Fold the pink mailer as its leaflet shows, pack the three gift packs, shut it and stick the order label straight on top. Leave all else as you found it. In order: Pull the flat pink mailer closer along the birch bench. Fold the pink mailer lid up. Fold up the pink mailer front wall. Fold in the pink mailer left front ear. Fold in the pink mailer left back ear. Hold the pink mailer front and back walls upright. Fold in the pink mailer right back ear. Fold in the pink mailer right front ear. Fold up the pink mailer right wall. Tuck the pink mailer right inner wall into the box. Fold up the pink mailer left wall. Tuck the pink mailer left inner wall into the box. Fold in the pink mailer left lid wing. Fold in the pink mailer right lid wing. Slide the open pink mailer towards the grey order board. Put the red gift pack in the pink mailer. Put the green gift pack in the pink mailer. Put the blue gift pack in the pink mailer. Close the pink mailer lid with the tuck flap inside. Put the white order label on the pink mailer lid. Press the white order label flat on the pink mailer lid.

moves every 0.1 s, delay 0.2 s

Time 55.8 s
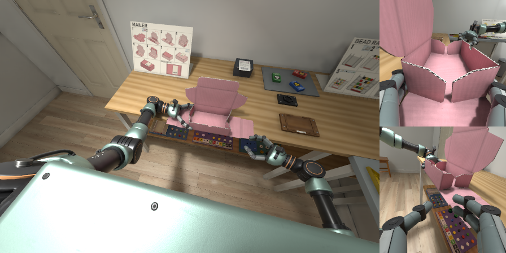C557 R575646318429523566565487575036t500473645i512526646m488526646e601615202 L508647363596520482481501402126t500585640i512435649m488436647e443613297 E513557

R505527519
R504502520500498499500
R503482514500497497500 Lt500482508i500507502m500528502
R502472506500496496500
R501472503503493492500
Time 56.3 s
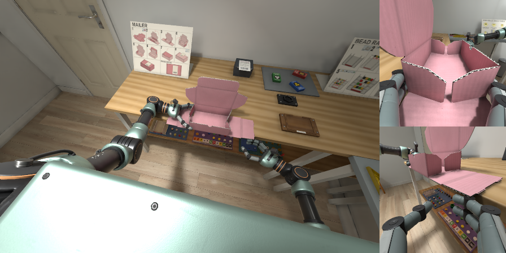C557 R578656325432521570572500570036t500473645i512526646m488526646e596620211 L508647363596520482481501402126t500585640i512435649m488436647e443613297 E513557

R502478505508490486500 Lt500481508i500509502
R504484509514486481500i500501501 Lt500480508i500510502m500530502
R504487512518483476500
R504489514519482475500
R504490515520482475500 L499500499
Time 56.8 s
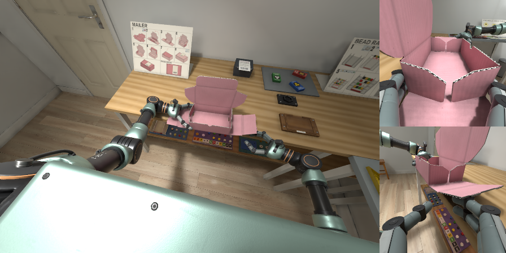C557 R579645328426529561555473579035t500473645i512525646m488526646e602617218 L508647363596520482482501402126t500585640i512435649m488436647e443613297 E513557

R504491516521481476500
R505491517523480477500i500502500
R505491518523480478500
R504491518523480478500 Lt500481508i500509502m500529502
R499490515523482481500
